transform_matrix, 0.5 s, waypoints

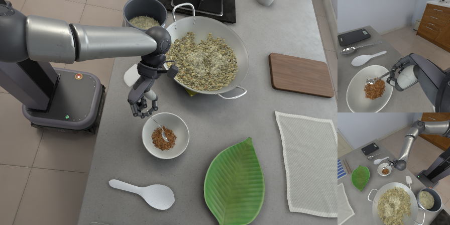R 558 -340 137, 48 -48 -73, -84 -49 -23, 0, tips 14 32 90, 16 42 91, 5 38 53, -8 36 48. Camera 548 -543 682, 11 37 -92, 98 9 15
matrix: 0.247 -0.840 0.483 0.558 -0.727 -0.490 -0.480 -0.340 0.640 -0.233 -0.732 0.137; gripper: 0.000; thumb: 0.014 0.032 0.090; index: 0.016 0.042 0.091; middle: 0.005 0.038 0.053; ring: -0.008 0.036 0.048

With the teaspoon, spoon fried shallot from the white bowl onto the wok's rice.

matrix: 0.268 -0.902 0.340 0.536 -0.650 -0.429 -0.627 -0.320 0.711 -0.053 -0.701 0.111; thumb: 0.017 0.047 0.082; index: 0.019 0.029 0.081; ring: -0.008 0.036 0.047
